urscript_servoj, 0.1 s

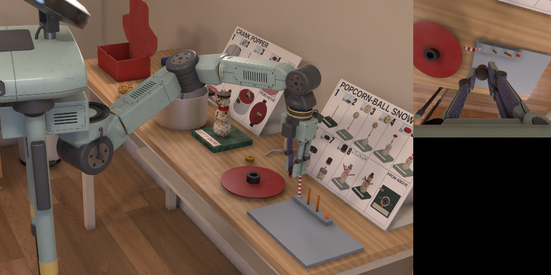R joints -29 113 85 83 68 97 -78, 753 -154 134, 1 0 -100, 36 -93 0, 23. Torso joints 618. Base. Camera 25 -1491 914, 30 85 -42, 95 -32 4
servoj([-0.5001, 1.9792, 1.4843, 1.4571, 1.1801, 1.6913, -1.3666])
rq_move(205)
set_torso([0.618])
set_base([0.000, 0.000, 0.0000])

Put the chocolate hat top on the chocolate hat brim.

servoj([-0.6268, 1.9935, 1.4334, 1.5080, 1.1555, 1.7253, -1.3104])
rq_move(255)
set_base([0.000, 0.000, 0.0001])
